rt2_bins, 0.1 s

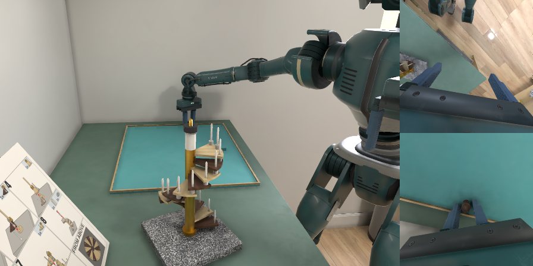R 141 -753 22, 0 0 -100, 100 -1 0, 29. L 379 174 292, 0 0 -100, 0 100 0, 110. Base. Camera 936 307 504, -59 -72 -37, -78 62 2

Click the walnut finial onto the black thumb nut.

0 128 128 129 128 128 128 254 128 128 128 128 128 128 0 128 128 128
